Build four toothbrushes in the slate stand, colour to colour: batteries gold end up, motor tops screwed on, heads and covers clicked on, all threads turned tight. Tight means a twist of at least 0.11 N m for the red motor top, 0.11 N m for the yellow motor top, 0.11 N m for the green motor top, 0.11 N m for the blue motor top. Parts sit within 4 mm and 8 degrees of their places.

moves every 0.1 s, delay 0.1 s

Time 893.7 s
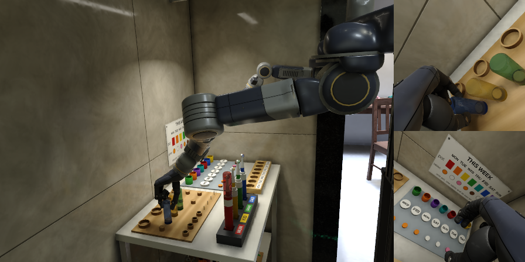C514 R546563570500600500407500537050t515515624i523579625m507579625r490540566l479539560e648523554 L466621475491597477593500463011t515471624i515433625m506456573r490459565l479461559e502532407

L516469503t502481494i503519494m500500497r500500497l501499497e497482499
L529463508t501482494m500500497r500500497e499479504
L538461510m500500497r500500497l500500498e501478509
L541460511m500500497r500500497l500500498e502478512
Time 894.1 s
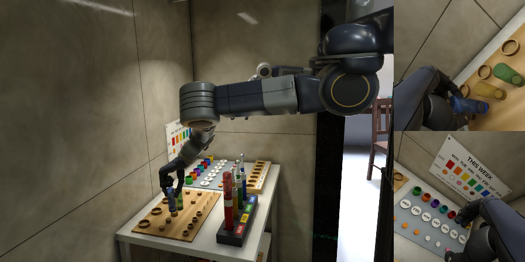C514 R546563570500600500407500537050t515515624i523579625m507579625r490540566l479539560e648523554 L473609477491597477593500463010t515470624i516433625m506456569r490460561l479460555e501523407

L543462512e504482514
L544463512m500500497r500499497l500499498e506483517
L544463512e508483520
L545465512e510484522
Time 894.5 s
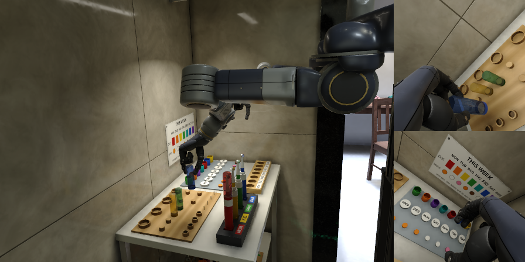C514 R546564570500600500407500537050t515515624i523579625m507579625r490540566l479539560e648523554 L494589484491597478593500463010t515470624i516433625m506456565r491459557l479460552e503512415

L546465513m500499498r499499499l500499499e512485524
L546466513e515487527
L547468513e517488528
L548470514e520490530
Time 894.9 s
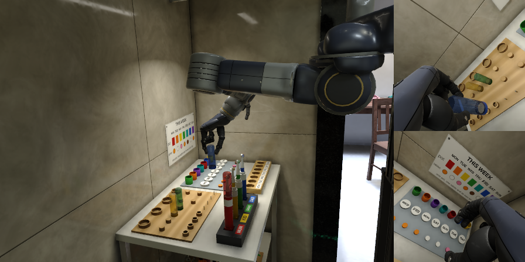C514 R546563570500600500407500537050t515515624i523579625m507579625r490540566l479539560e648522554 L514574491491597477593500464010t515470624i516433625m506455563r490458556l478458551e509506426

L548475514e523492531
L546482513e524494529
L534496509t503482495r500499499
L520508504
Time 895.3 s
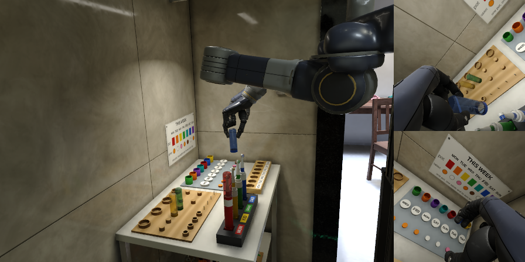C514 R546564570500600500407500537050t515515624i523579625m507579625r490540566l479539560e648523554 L532565498491597477593500463010t515470624i516433625m506455563r490458556l478458551e516503437

L509509501
hold
L500500498
hold
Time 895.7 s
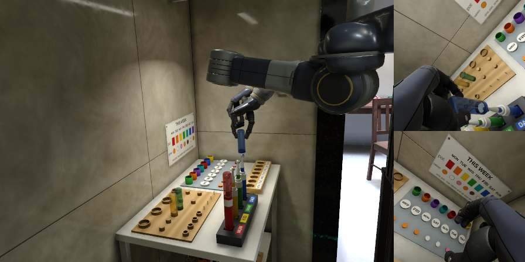C514 R546563570500600500407500537050t515515624i523579625m507579625r490540566l479539560e648522554 L537568500491597477593500464010t515470624i516434625m506455563r490457556l478458551e519505441

hold
hold
L502501498500500501500
L502505498500500502500
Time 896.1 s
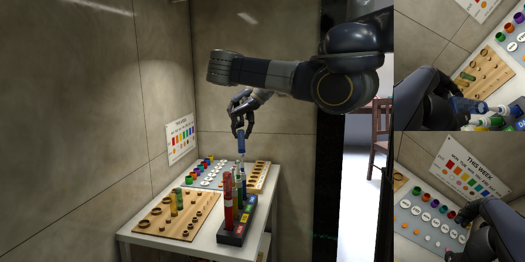C514 R546563570500600500407500537050t515515624i523579625m507579625r490540566l479539560e648523554 L537568500491597477593500464010t515470624i516434625m506455563r490457556l478458551e519505441

L502515498
L501525498
L500532498e503514505
L500534499
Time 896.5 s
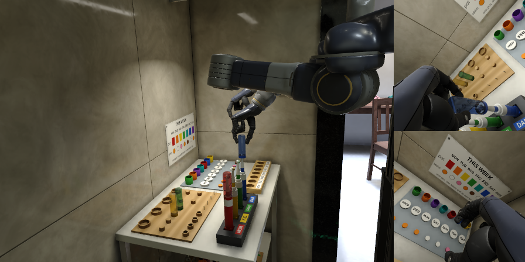C514 R546563570500600500407500537050t515515624i523579625m507579625r490540566l479539560e648523554 L538576499490597477593501464010t515470624i516434625m506455563r490457556l478458551e520510442

L501528499
L501522498
L501517499
L501514498
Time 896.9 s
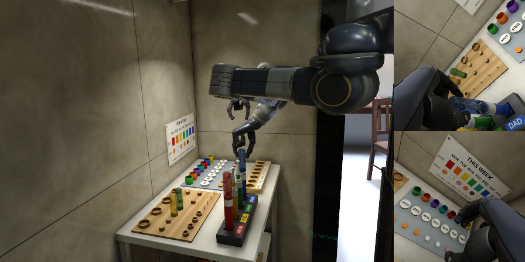C514 R546563570500600500407500537050t515515624i523579625m507579625r490540566l479539560e648523554 L538587500490597477593501463010t515470624i516434625m506455563r490457556l478458551e520516443

L501514498
L501517497500500500500t504481494i502519494
L501515497t503481493
hold
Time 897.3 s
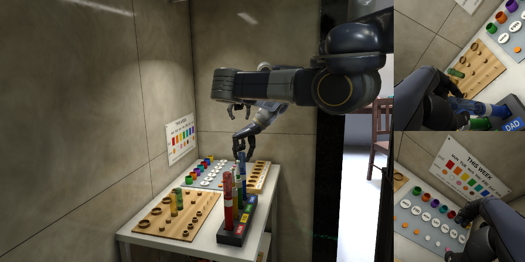C514 R546563570500600500407500537050t515515624i523579625m507579625r490540566l479539560e648523554 L538590500488597478593503464010t514470624i516435625m506455562r490457556l478458551e521518444

L501515496
hold
hold
hold
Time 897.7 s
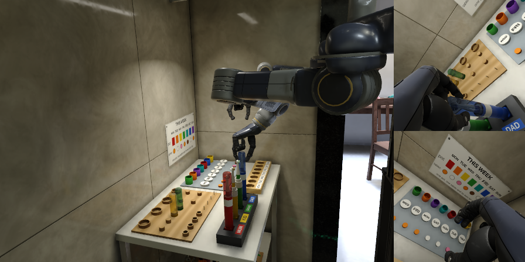C514 R546563570500600500407500537050t515515624i523579625m507579625r490540566l479539560e648523554 L537590501487597478593504464011t514471624i516435625m507455562r490457556l478458551e521518444

L501507495t501489497i501509497m500500501e500501500
L501501495498501498500t500499500i500501500e499497500
L501500496t500502500i500499500e499497499
L501498497500500499500t500503500i500498500
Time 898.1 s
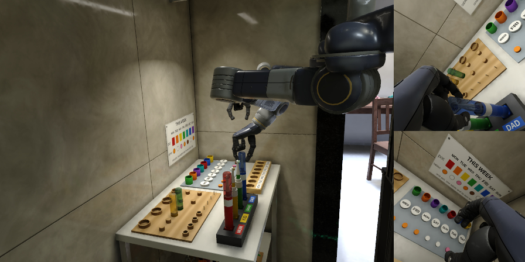C514 R546564570500600500407500537050t515515624i523579625m507579625r490540566l479539560e648523554 L538590500488597477593502463012t514472624i515434625m507455562r490457556l478458551e521517444

L501489497t500503500i500497500
L500478497t500508500i500493500m500501502r500501502l500501501
L493468498t501507500i500493500m500502506r500501504
L482466499i500496500m500502507r500502507l501502505e491480489
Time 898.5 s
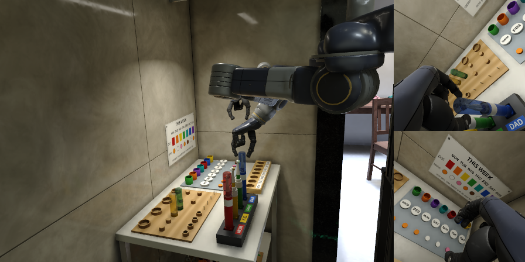C514 R546563570500600500407500537050t515515624i523579625m507579625r490540566l479539560e648522554 L537584499489597477593502463021t514478624i515428625m507455564r490458557l478459552e520515443

L465483499m500501507r500501506l501501504e486486483
L451504500m500500506r500500504e482499479
L446518499500500499500r500500502l500500502e482507479
L447524499i500499501r500500502e485511482
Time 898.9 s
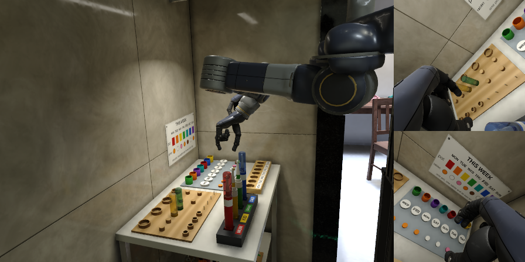C514 R546563570500600500407500537050t515515624i523579625m507579625r490540566l479539560e648522554 L517581499490597477593501463024t515481624i515426625m507457573r490459564l479460556e512510433

L450526499t500500501r500500502l500500502e489513486
L452529499r500500502l500500502
L453531500501500500500
L454532500
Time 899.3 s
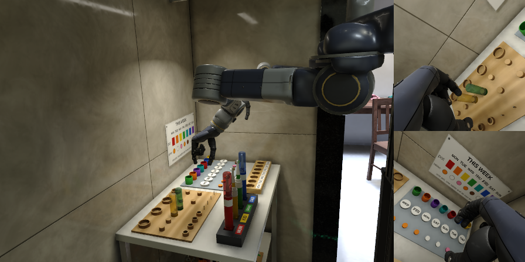C514 R546563570500600500407500537050t515515624i523579625m507579625r490540566l479539560e648523554 L495594499491597477593500463025t515481625i515425626m507457574r490459566l478461559e508518427

L456534499l501500501e500519499
L461534499
L471527499501500500500
L482520499
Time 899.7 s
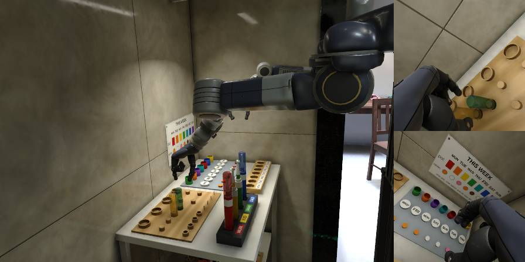C514 R546563570500600500407500537050t515515624i523579625m507579625r490540566l479539560e648522554 L477608498491597477593500464025t515481625i515425626m507457574r490459566l479461559e508526426

L492510500
hold
L501499499
hold
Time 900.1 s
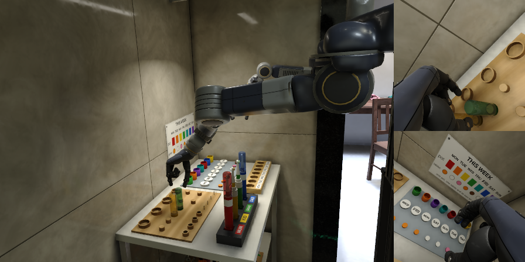C514 R546563570500600500407500537050t515515624i523579625m507579625r490540566l479539560e648522554 L475611498491597477593500464025t515481625i515425626m507457574r490459566l479461560e509528427

L500501498t500495500i500506500
L501510499t500494500
L501519499t500494500i500506500
L502522499t500494500i500507500
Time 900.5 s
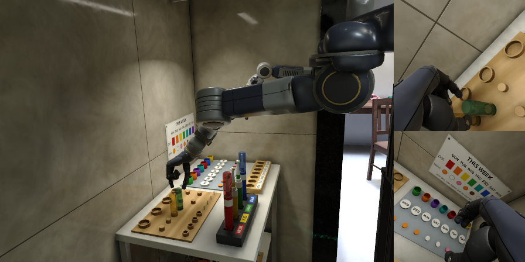C514 R546563570500600500407500537050t515515624i523579625m507579625r490540566l479539560e648522554 L475615498491597478593500464017t515475625i515430626m507457574r490459566l479461560e510531428

L501520499t500495500i500507500
L500511498t500495500i500507500
L501503498t500496499i500505499
Lt501489497i501511497m500500498r500500498l500500498
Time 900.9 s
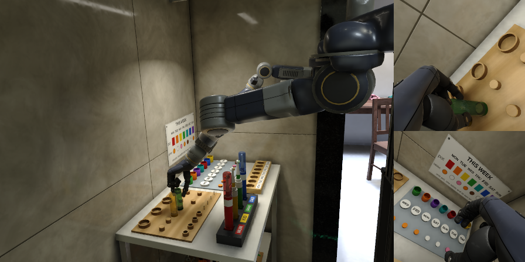C514 R546563570500600500407500537050t515515624i523579625m507579625r490540566l479539560e648522554 L475621498491597478593500464011t515472625i515435626m507457574r490459566l479461560e511535429

Lt502482494i503517494m500500497r500500497
Lt502480493i503519493m500500497l500500497
L501498499t502478493i504521492m500500497r500500497
L501490498m500500497r500500497l501499498e497492500
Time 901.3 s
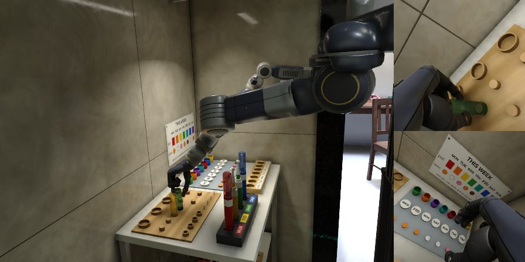C514 R546563570500600500407500537050t515515624i523579625m507579625r490540566l479539560e648522554 L475621498491597478593500464009t515471624i515437626m507457570r490460563l479460557e511535429

L502478498m500500497r500500497l501499498e494485498
L511466495m500500497r500500497l500499498e491477494
L521457492
L529455489m500500497r500499497l500500498
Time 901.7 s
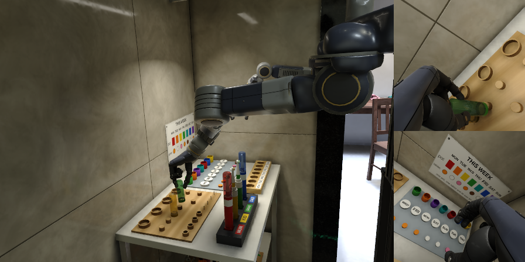C514 R546563570500600500407500537050t515515624i523579625m507579625r490540566l479539560e648522554 L479610497491597478593500463009t514471624i517437626m507456567r490460560l479459554e509528427

L535455488
Re499500501 L538456488t503478493m500500497r500499498l500499498e496473494
L539458487e499473497
L541459486m500499499r499499498l500499499e501475499
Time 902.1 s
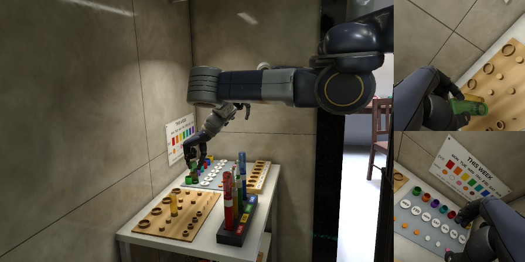C514 R546563570500600500407500537050t515515624i523579625m507579625r490540566l479539560e648522554 L494590493491597478593501463009t514471624i517437626m507456564r490459557l478459552e505516422

L542461486e503477501
L544463486e505480504
L545464485e507482507
L546468485e508484509
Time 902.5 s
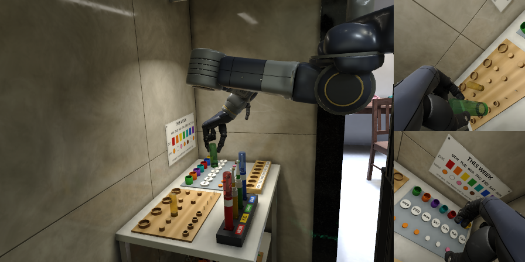C514 R546563570500600500407500537050t515515624i523579625m507579625r490540566l479539560e648522554 L515572487491597478593501463009t514471624i517437626m507455563r490458556l478458551e507503422

L544476486t504478493m500499499r500499500e509489512
L534491489e509495513
L522504493e507496510
L511506496
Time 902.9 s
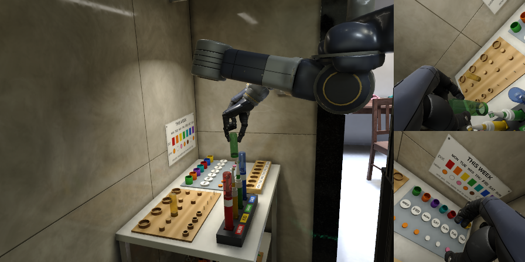C514 R546563570500600500407500537050t515515624i523579625m507579625r490540566l479539560e648522554 L529566484491597478593501463010t515471624i517437626m507455562r490457556l478458551e509500426

L504502498
hold
hold
L500501500498500499500
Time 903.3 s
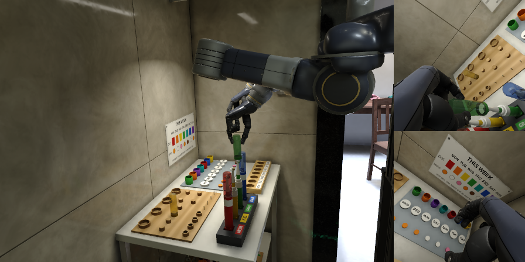C514 R546563570500600500407500537050t515515624i523579625m507579625r490540566l479539560e648522554 L531568483491597478593500464010t515471624i517437626m507455562r490457556l478458551e510500427

L499505501497500499500
L499515500
L500525499
L501532498e500517506
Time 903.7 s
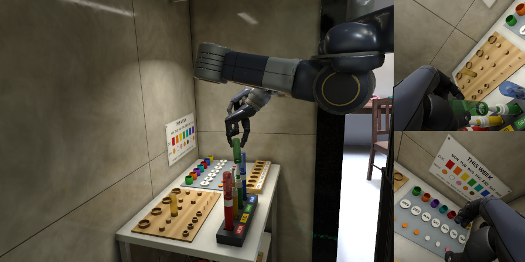C514 R546563570500600500407500537050t515515624i523579625m507579625r490540566l479539560e648522554 L530574484492596475593498464010t515471624i517437626m507455562r490457556l478458551e510504429

L501534498e501516506
L501529499e501515505
L500522499e501514504
L500517499t504478493e500509502
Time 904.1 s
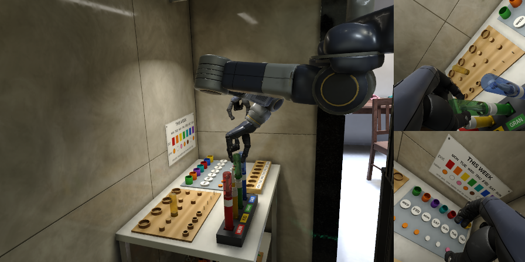C514 R546563570500600500407500537050t515515624i523579625m507579625r490540566l479539560e648522554 L531586484492596475593498464010t515471624i517437626m507455562r490457556l478458551e511509431

L501514498
L501514498
L500517497
L500514496t501479493
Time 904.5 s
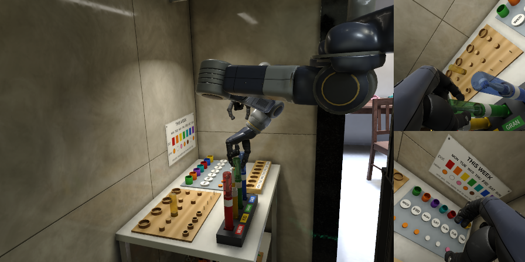C514 R547563570500600500407500537050t515515624i523579625m507579625r490540566l479539560e648522554 L530591485491597476593500464010t516471624i517439625m507454561r490457556l478458551e511513432

hold
hold
hold
L501513495
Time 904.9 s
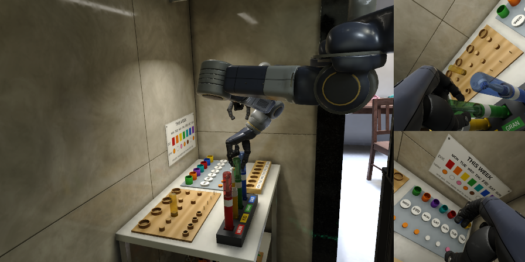C514 R546563570500600500407500537050t515515624i523579625m507579625r490540566l479539560e648522554 L530591485491597476593500464010t515472624i517439625m507454561r490457556l478458551e511513432

L501512495t501484496i501513496
L501505495499501498500t500495499i500504499m500500501
L501499495t500501500i500499500
L500498496t500502500i501498500
L500496497500499500500t501503500i501497500
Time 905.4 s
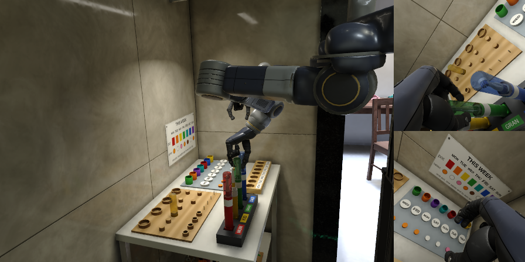C514 R546564570500600500407500537050t515515624i523579625m507579625r490540566l479539560e648522554 L531590484492597475593498463012t515473625i516438625m507454561r490457556l478458551e511513431

L501485497t500504500i500496500e500490499
L498474498t500508500i499491501m500501505r500502504l500500503e499483496
L485468500t500506500i499491501m500500506r500501504l501502505e494478486
L469472501t500503500m500502508r500502507l501503504
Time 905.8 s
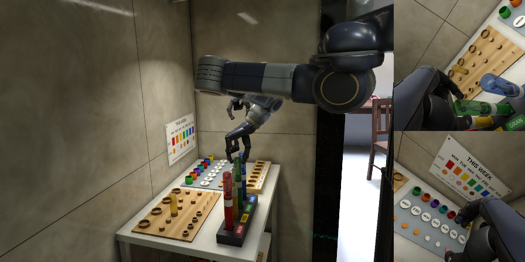C514 R546563570500600500407500537050t515515624i523579625m507579625r490540566l479539560e648522554 L529583484492597475593498464022t515480625i516430625m507455564r490458558l478458553e510506428

L454493503501500500500i499497500m499500506l501502504
L445516503m499501505r500501505e488507480
L445530502m500501504r500500502e490515485
L447534503501500501500m500501503r500500502l500500502e492518488
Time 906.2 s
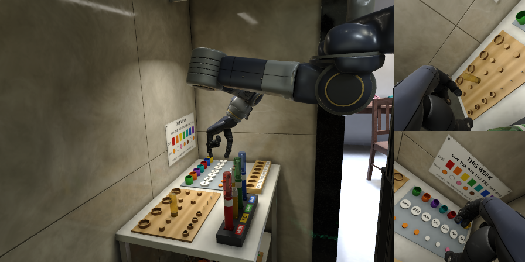C514 R546563570500600500407500537050t515515624i523579625m507579625r490540566l479539560e648522554 L508583485493597476593498464026t515481625i515425626m506456572r490460565l479461558e505508419

L449537503e494523491
L451539503e496525494
Re498500501 L452539503502500501500e499525498
L455537502e501525502
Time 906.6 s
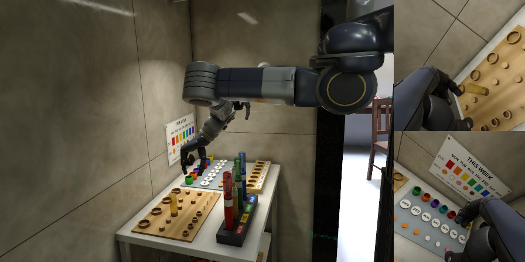C514 R546563570500600500407500537050t515515624i523579625m507579625r490540566l479539560e648522554 L488597486492597476593498464025t515481625i515425626m506457574r490460566l479461559e503515416

L465530501e502522502
L476520501501501501500e502517502
L489510500e502507503
L498502499e501502501
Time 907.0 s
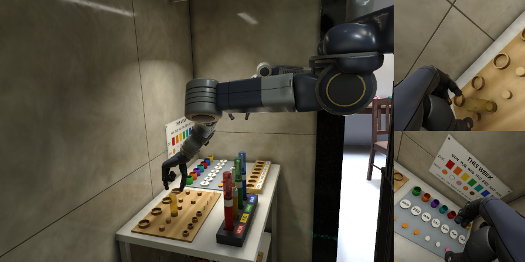C514 R546563570500600500407500537050t515515624i523579625m507579625r490540566l479539560e648522554 L471611486491597477593500464025t515481625i515425626m506457574r490460566l479461560e504524417

hold
hold
L501510499t500494500i500506500
L501521499
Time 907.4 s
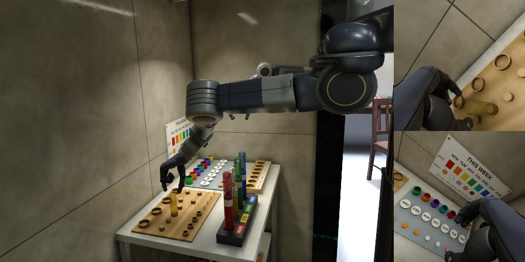C514 R546563570500600500407500537050t515515624i523579625m507579625r490540566l479539560e648522554 L471611486491597477593500463025t515481625i515425626m506457574r490460566l479461560e504525417

L501523499t500495500i500507500
L501520499t500495500i500507500
L501512498t500495500i500507500
Lt500495500i500507500e501500502
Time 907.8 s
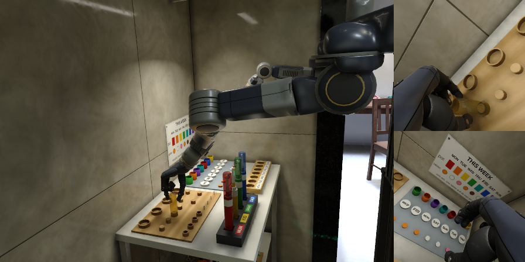C514 R546563570500600500407500537050t515515624i523579625m507579625r490540566l479539560e648522554 L471620486491597477593500463015t515475625i515433626m506457574r490460566l479461560e505531419

Lt501496499i501506498
L501500499t501488497i502513496m500500498r500500498l500500498
Lt502480494i503519493m500500497r500500497l501500497
L501498499t502479493i503519493m500500497r500500497
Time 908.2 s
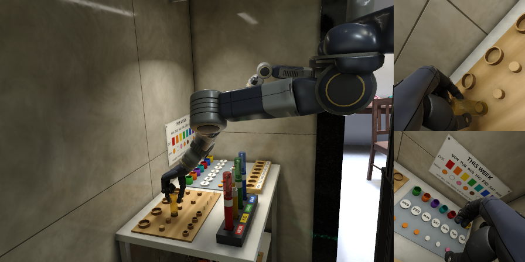C514 R546563570500600500407500537050t515515624i523579625m507579625r490540566l479539560e648523554 L471621486491597477593500464012t515473625i515436626m506456573r490460565l478461558e505531419

L501489499t502478493i504521493m500500497r500500497l501499497
L502478498m500500497r500500497
L510466494m500500497r500500497l500500498e493478491
L520458490t502480494i501521492m500500497r500500497l500500498e492471488
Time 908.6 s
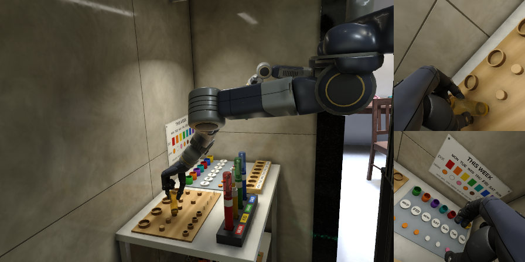C514 R546563570500600500407500537050t515515624i523579625m507579625r490540566l479539560e648523554 L471616486491597478593500463010t515472624i518436626m506456570r490460562l479460555e504528418

L528455487e493469488
L534455485t504480494m500500497r500499497l500499498e496469489
L537456485e498470490
L538459484m500500497l500499498e499474490
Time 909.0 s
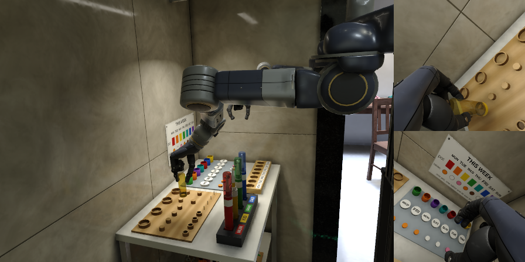C514 R546563570500600500407500537050t515515624i523579625m507579625r490540566l479539560e648522554 L483597482490597478593501463011t515472624i515437626m506456566r490460559l479460553e502514412

L539460483e501476493
L540461482t501479493m500499498r500499499l500499499e503475495
L542462482e504477497
L543464482e505479500
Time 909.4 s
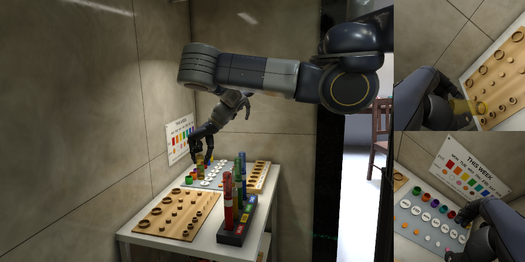C514 R546564570500600500407500537050t515515624i523579625m507579625r490540566l479539560e648523554 L500580476490597478593501463011t516472624i515437626m506456563r490459557l478459551e502503408

L544469482r499498499e506482504
L543476482e506486507
L533491486e504495509
L521504491e502503510
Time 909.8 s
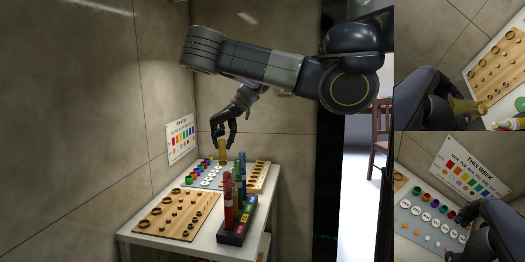C514 R546563570500600500407500537050t515515624i523579625m507579625r490540566l479539560e648522554 L519566469490597478593501463011t515472624i515437626m506455563r490457556l478458551e505494409

L510506495
L503502497
hold
hold
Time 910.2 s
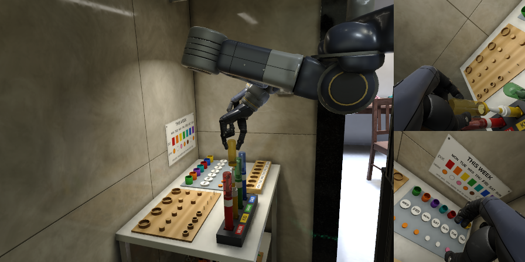C514 R546563570500600500407500537050t515515624i523579625m507579625r490540566l479539560e648522554 L524567467491597478593500463011t515472624i515437626m506455563r489457556l478458551e505495412

L501502500499500500500
L501505501498500500500
L500515500
L500525499
